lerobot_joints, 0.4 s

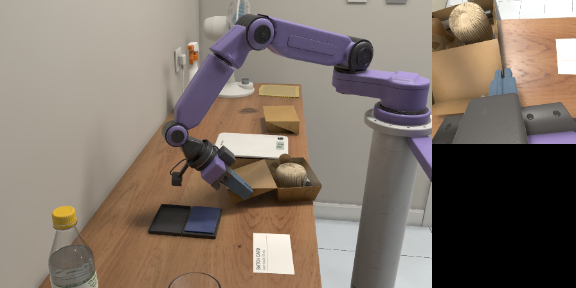R joints 24 -59 70 71 12 82 -165, 359 173 47, -67 -23 -70, -27 96 -6, 4. Camera 289 1056 538, 14 -91 -39, -99 -15 0
{"j1.pos": 23.6, "j2.pos": -59.5, "j3.pos": 70.2, "j4.pos": 71.5, "j5.pos": 12.2, "j6.pos": 82.5, "j7.pos": -164.6, "grip.pos": 4}

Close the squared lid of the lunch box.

{"j1.pos": 33.2, "j2.pos": -72.5, "j3.pos": 59.0, "j4.pos": 82.8, "j5.pos": 10.2, "j6.pos": 68.1, "j7.pos": -160.4, "grip.pos": 7}
